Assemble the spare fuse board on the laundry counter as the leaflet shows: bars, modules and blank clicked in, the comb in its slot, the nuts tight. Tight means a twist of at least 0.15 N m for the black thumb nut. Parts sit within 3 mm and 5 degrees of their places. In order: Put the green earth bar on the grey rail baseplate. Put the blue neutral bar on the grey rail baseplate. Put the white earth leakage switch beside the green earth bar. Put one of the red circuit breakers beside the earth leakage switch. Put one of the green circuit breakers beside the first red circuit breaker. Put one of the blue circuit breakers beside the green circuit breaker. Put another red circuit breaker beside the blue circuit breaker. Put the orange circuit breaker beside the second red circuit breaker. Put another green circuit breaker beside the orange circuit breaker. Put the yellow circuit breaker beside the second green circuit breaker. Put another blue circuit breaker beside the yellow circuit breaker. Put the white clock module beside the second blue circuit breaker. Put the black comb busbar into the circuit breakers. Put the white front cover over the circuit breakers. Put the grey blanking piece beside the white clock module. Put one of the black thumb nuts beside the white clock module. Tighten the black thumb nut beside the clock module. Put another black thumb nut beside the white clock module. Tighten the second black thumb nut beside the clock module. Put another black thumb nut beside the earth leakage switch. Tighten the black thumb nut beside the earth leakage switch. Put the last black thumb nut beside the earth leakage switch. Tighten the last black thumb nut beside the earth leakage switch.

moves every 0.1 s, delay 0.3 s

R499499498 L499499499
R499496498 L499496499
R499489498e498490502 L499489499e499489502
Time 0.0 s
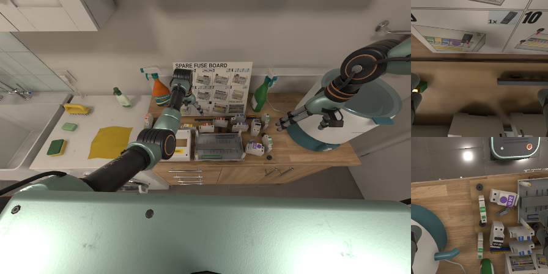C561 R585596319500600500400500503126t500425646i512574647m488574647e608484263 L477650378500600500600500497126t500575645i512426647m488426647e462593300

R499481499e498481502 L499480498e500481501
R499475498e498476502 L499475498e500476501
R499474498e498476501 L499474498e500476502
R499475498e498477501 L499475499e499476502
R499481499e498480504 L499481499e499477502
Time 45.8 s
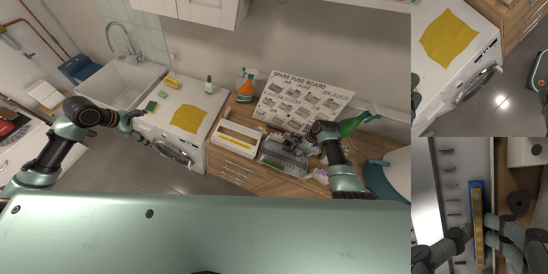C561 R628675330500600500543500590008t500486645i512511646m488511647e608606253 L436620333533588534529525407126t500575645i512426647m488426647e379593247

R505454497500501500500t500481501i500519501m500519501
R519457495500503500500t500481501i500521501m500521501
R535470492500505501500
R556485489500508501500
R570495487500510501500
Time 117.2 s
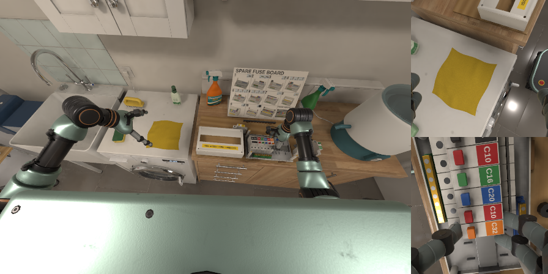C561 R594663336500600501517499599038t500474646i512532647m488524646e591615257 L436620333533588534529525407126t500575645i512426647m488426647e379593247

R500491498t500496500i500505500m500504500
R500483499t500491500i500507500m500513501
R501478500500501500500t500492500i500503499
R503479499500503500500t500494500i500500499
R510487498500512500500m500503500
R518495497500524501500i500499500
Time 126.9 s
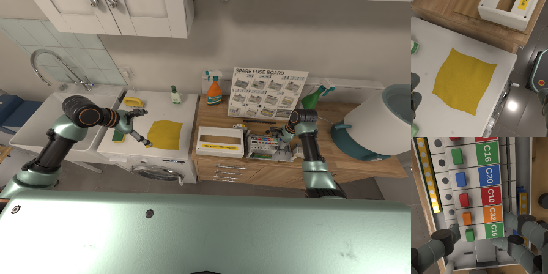C561 R599664336500600501516499599035t500473645i512530647m488519645e594614256 L436620333533588534529525407126t500575645i512426647m488426647e379593247

R500499499t500499500i500501500
Rt500498500i500502500m500500499
R500498499t500497500i500503500m500502500
R500491499t500496500i500504500m500504500
R500483499t500491500i500508499m500513501
R500477499i500504499m500513501
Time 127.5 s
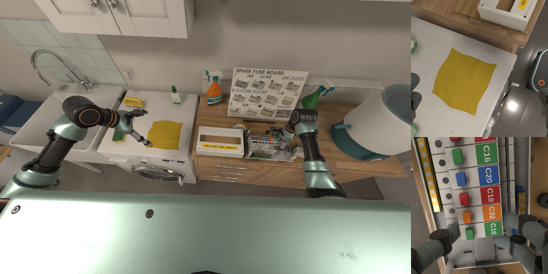C561 R599663336500600501516499599039t500471646i512532648m488522645e595613256 L436620333533588534529525407126t500575645i512426647m488426647e379593248

R499477499500501500500i500501499
R495485502500506500500
R487494507500514500500m500502500
R474499516499526500500
R463500524499537500500
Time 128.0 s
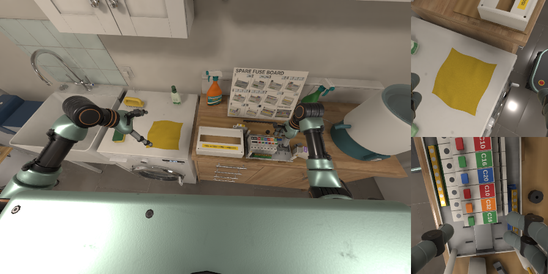C561 R599654337500600502517498599057t500462646i512538647m488535647e597612257 L436620333533588534529525407126t500575645i512426647m488426647e379593248

R454500529499546501500
R450499532500551500500
R450498532500551500500
R450499531500551500500
R453499529500550500500
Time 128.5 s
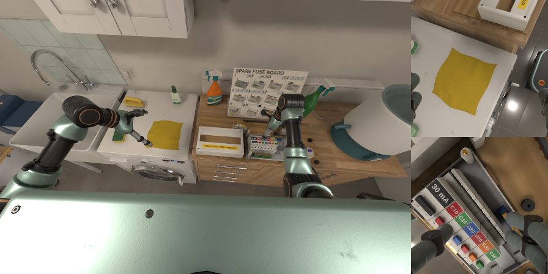C561 R582654348500600500570500571058t500462646i512537647m488536647e581614269 L436620333533588534529525408126t500575645i512426647m488426647e379593247

R459499526500544500500
R470499519500532500500
R480499512500521500500
R492499504501510500500
R499499500
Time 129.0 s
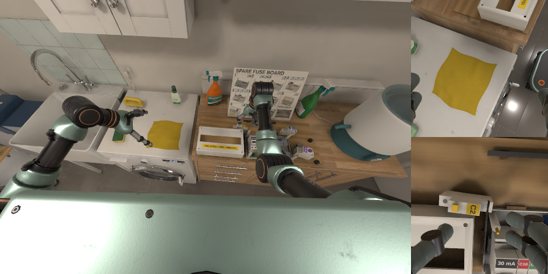C561 R558654363500600499600500494058t500462646i512537647m488536647e559609284 L436620333533588534529525407126t500575645i512426647m488426647e379593247

hold
hold
hold
hold
hold
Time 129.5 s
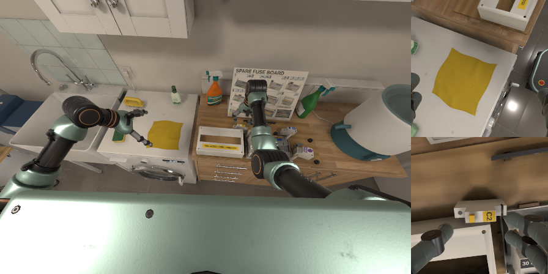C561 R554654366500600500598500481058t500462646i512537647m488536647e555606287 L436620333533588534529525407126t500575645i512426647m488426647e379593247

R502500499
hold
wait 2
R501505498
R501511497
R501520497
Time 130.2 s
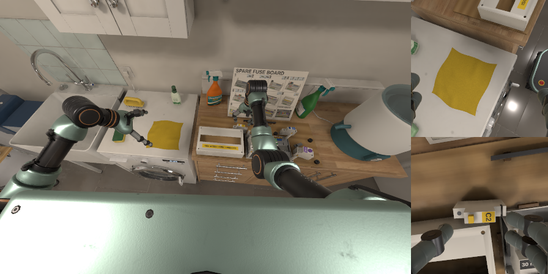C561 R555654366500600500598500481058t500462646i512537647m488536647e555606287 L436620333533588534529525407126t500575645i512426647m488426647e379593247

R501524498
R501521498
R501512499
hold
R501500499
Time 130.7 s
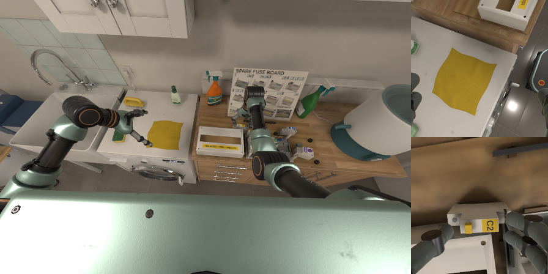C561 R555663365500600500598500481058t500462646i512537647m488536647e555607286 L436620333533588534529525407126t500575645i512426647m488426647e379593247

hold
hold
Rt500509500i500492500m500492500
Rt500504500i500497500m500497500
Rt500515497i500489498m500489498
Rt500506500i500495500m500495500
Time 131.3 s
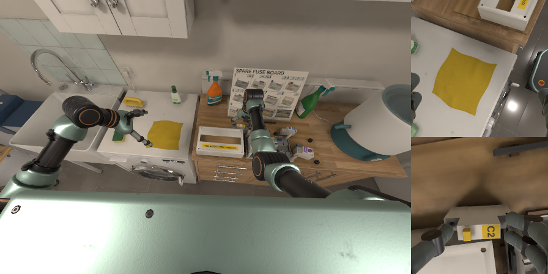C561 R555665365500600500598500481058t500462646i512537647m488536647e556607285 L436620333533588534529525407126t500575645i512426647m488426647e379593247

Rt500499500i500496500m500496500
Rt500507498i500494499m500495499
Rt500521493i500486496m500487496
Rt500529489i500480494m500481494
R501494499t500525491m500485496
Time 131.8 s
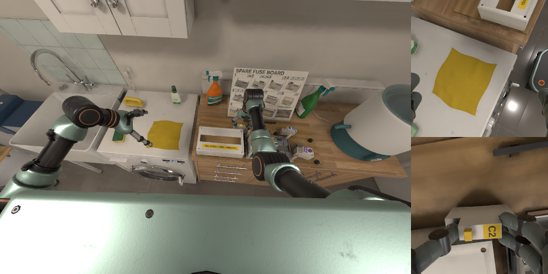C561 R555665365500600500598500481042t500470645i512530646m488528646e556607285 L436620333533588534529525407126t500575645i512426647m488426647e379593247

R501485499t500521493i500479495m500494499
R501471499t500514495i500480496m500504502
R501456499t500510498i500483497m500507503
R501450498t500505499i500485497m500508503
R501457498t500503499i500487497m500508502
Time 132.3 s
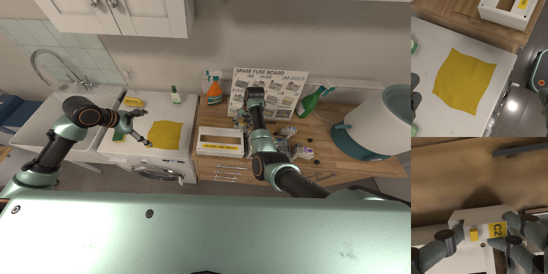C561 R555661365500600500598500481030t500478644i512533647m488516643e555607285 L436620333533588534529525407126t500575645i512426647m488426647e379593247

R506470495500496500500t500501500i500489498m500508502
R514484491500488500500t500499500i500491498m500507501
R526496484501477500500
R539500476503465499500i500491498m500503500
R549500469505456498500t500506499i500488498m500499500
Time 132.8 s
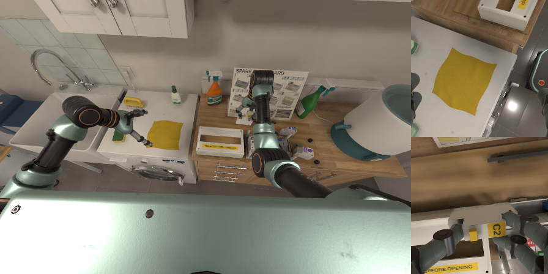C561 R556641364500600501599500485036t500475645i512533647m488523646e555606288 L436620333533588534529525407126t500575645i512426647m488426647e379593247

R553499466505451497500t500510497i500486497m500496499
R554499466502450496500t500511497i500486497m500495499
R553500468499450496500m500497499
R551500469496452497500t500509498i500489498m500499500
R547500472495455499500i500490498
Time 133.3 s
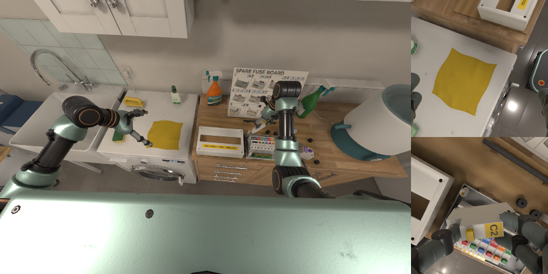C561 R578641351501600508585495553036t500474645i512530646m488524646e572613275 L436620333533588534529525407126t500575645i512426647m488426647e379593247

R538499477495463500500t500508498m500501500
R526499483497475500500t500507498i500491498m500501500
R514499489499486500500t500506498
R505499495
Ri500489498
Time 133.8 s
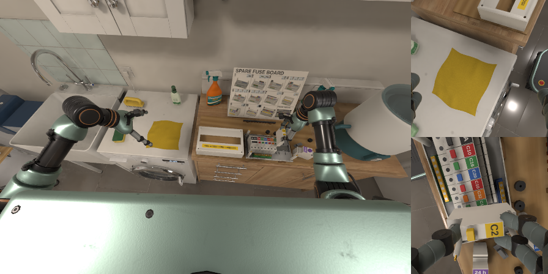C561 R601641337500600502523498597036t500474645i512531647m488524646e600609261 L436620333533588534529525407126t500575645i512426647m488426647e379593247

Rt500507498i500488497
Ri500487497m500499500
Rt500508498
hold
R500504499i500488497
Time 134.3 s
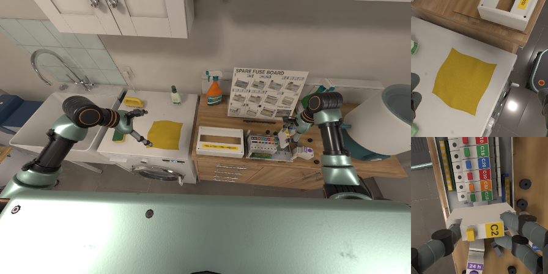C561 R603642335500600501515499599037t500474645i512531646m488524646e605607258 L436620333533588534529525407126t500575645i512426647m488426647e379593247

R500512499501500500500t500507498i500489498
R499525499
R499534499
R499536499
R500531499
R500523499
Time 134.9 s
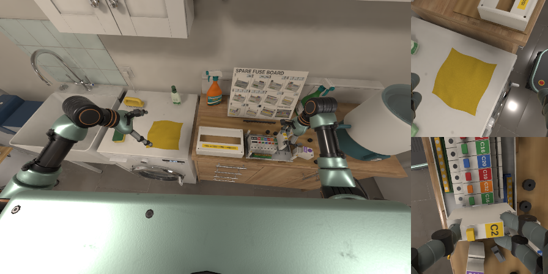C561 R603649336500600502516498599036t500474645i512531647m488524646e603608257 L436620333533588534529525407126t500575645i512426647m488426647e379593248

R500516499
R500514499m500501501
R500513498
R500511498t500506499i500490498
R501512498
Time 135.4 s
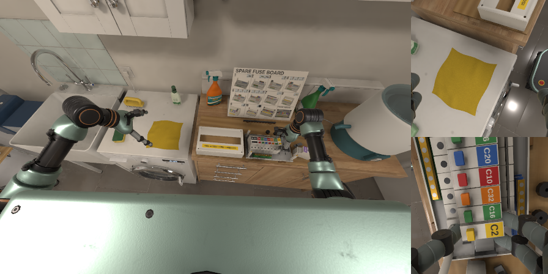C561 R603663336500600502516498599036t500474645i512531646m488524646e598612255 L436620333533588534529525407126t500575645i512426647m488426647e379593248

R501511499t500506499i500488497m500498499
R501510499t500508499i500489499m500495498
R501505499m500494498
R501500499t500510498i500487498m500494498
R501496499
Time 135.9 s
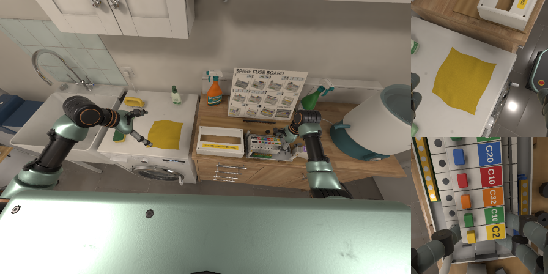C561 R604665337501600502516498599036t500475644i512531646m488524646e598612257 L436621334534588534529525408126t500575645i512426647m488426647e380594249

R500494499t500509498i500488498m500499500
R500494499t500508498i500490498m500502501
Rt500507498i500491498m500503501
R500495499t500505499i500492499m500504501
Rt500504499i500493499
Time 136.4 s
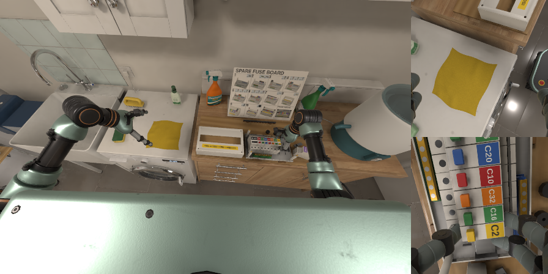C561 R603663335500600501516499599034t500474645i512531647m488520645e598612255 L436620333533588534529525407126t500575645i512426647m488426647e379594247

Rt500503499i500495499
R500498499t500501500i500498500m500499500
R500500499t500499500i500501500
Rt500499500i500502500m500500499
R500498498t500497500i500504500m500503500
R500490498t500496500i500505500m500504500
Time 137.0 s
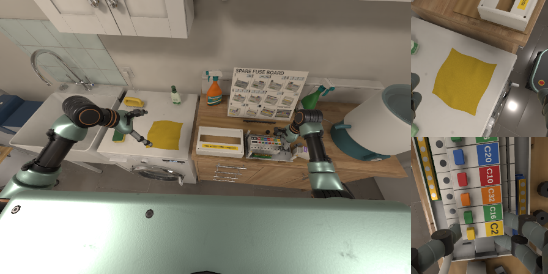C561 R603663336500600502516498599038t500473646i512532647m488523646e598612255 L436620333533588534529525407126t500575645i512426647m488426647e379593247

R500481499t500491500i500507500m500514501
R500474500500501500500t500492500i500503500
R502473501500504500500i500500499m500509500
R508480506500513501500m500503500
R514491513500524501500
R522498522499538501500
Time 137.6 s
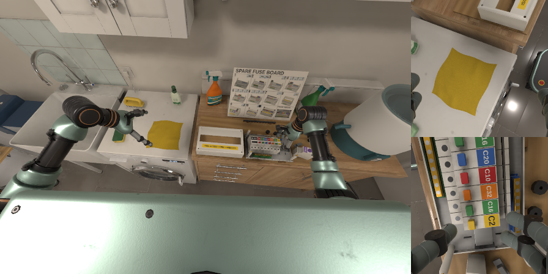C561 R603657336500600502516498599055t500465646i512538647m488534647e600611256 L436620333533588534529525407126t500575645i512426647m488426647e379593248

R528500529499549501500
R531500531500553501500
R531499532500555500500
R530498529500552500500
R526499526500547500500
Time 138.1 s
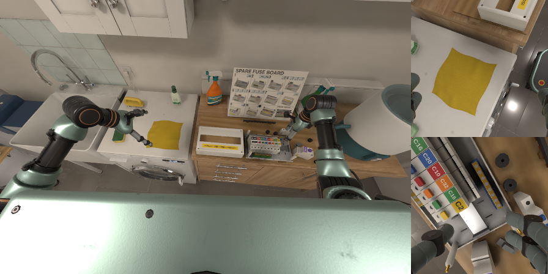C561 R612652345500600501563499578057t500462646i512537647m488537647e602606266 L436620333533588534529525408126t500575645i512426647m488426647e379593248

R520502518500535499500
R512505511500522499500
R505504504500510499500
R501501501
hold
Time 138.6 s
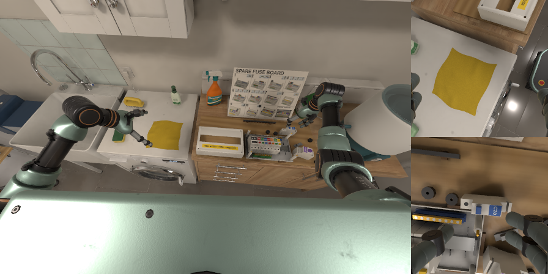C561 R626652359499600500600501503058t500462646i512537647m488537647e600595283 L436620333533588534529525407126t500575645i512426647m488426647e379593247

R500499499501500500500
hold
hold
R501505498
R501512497
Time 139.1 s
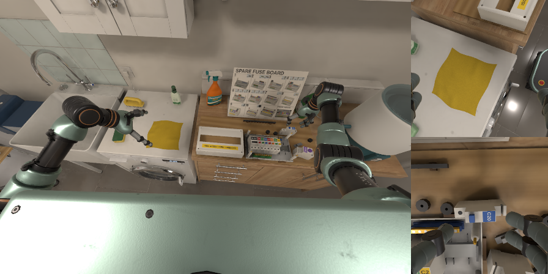C561 R628653361500600500600500494058t500462646i512537647m488537647e600594286 L436620333533588534529525407126t500575645i512426647m488426647e379593247

R501521497
R501526497500501500500
R500521498
R500512499
R500504499
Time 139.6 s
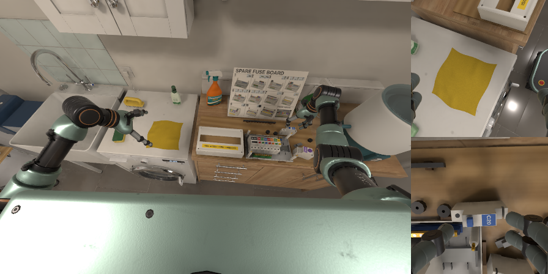C561 R628659360500600500600500494058t500462646i512537647m488537647e599594286 L436620333533588534529525407126t500575645i512426647m488426647e379593247

hold
hold
hold
R500499499
Rt500504500i500496500m500496500
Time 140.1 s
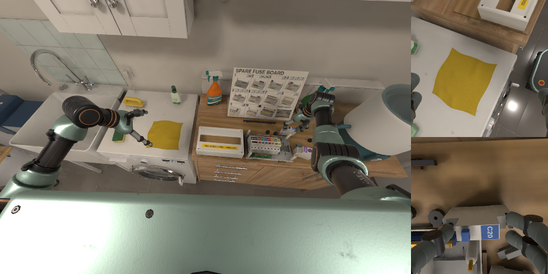C561 R628665360500600500600500493058t500462646i512537647m488537647e598594287 L436620333533588534529525407126t500575645i512426647m488426647e379593247

R499499500t500507500i500493500m500493500
R499499500499500500500t500509498i500493499m500493499
R499499499t500503500i500497500m500497500
Ri500495500m500495500
hold
Rt500504500i500498500m500498500
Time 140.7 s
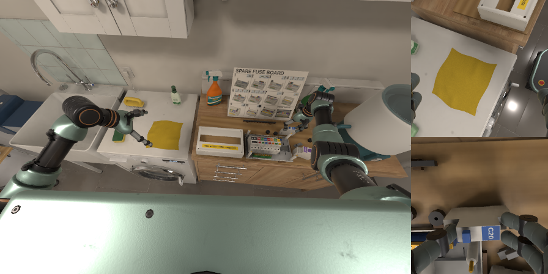C561 R628665360500600500600500493044t500469645i512531646m488531646e598593288 L436620333533588534529525407126t500575645i512426647m488426647e379593247

Rt500517495i500489497m500489497
R499497499t500528490i500480494m500481494
R499489499i500479494m500481494
R500478498t500523492i500477493m500486496
R500463498501499500500t500515496i500482496m500499501
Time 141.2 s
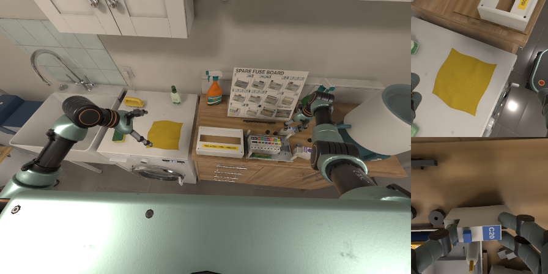C561 R628665360500600499600500493039t500472645i512528646m488526646e597593288 L436620333533588534529525407126t500575645i512426647m488426647e379593247

R498451497501496500500t500509498i500487497m500507503
R494451491500486500500t500506499i500488498m500508503
R488460484499475500500t500504499i500489498m500507502
R481477476500462500500t500502500i500490498m500507502
R476491471500451500500t500501500i500491498m500508502
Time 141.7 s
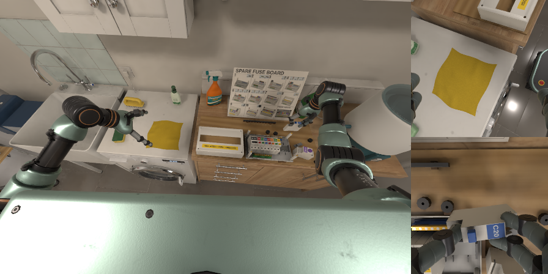C561 R627649360500600500600500497033t500475645i512532647m488518645e600594284 L436620333533588534529525407126t500575645i512426647m488426647e379593247

R474498467500446500500t500501500i500492498m500508501
R473499466500443500500t500500499i500494499
R475499468500447500500m500503500
R477500471499452500500t500503499i500490498m500499500
R483500478499465500500t500507499i500488497m500494499
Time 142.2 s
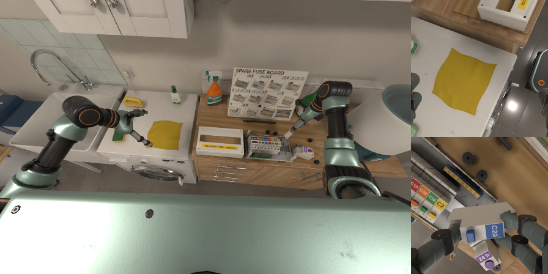C561 R616641347501600501573499569038t500473645i512531647m488525647e605601271 L436620333533588534529525407126t500575645i512426647m488426647e379593247

R490499487500478500500t500513497i500485496m500491498
R495499494500489500500t500514496
R499499498t500512496i500488497m500497499
Rt500509498i500490498m500502501
Rt500507498i500491498m500504501
